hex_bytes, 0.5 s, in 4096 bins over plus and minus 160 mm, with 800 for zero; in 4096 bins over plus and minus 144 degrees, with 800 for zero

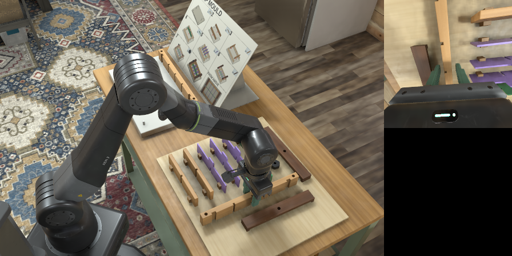R 169 1040 655, 0 100 0, -43 0 90, 38. Base. Camera 1084, 0 75 67, 100 1 0

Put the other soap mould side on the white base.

7FF803808805803800FFF800800800
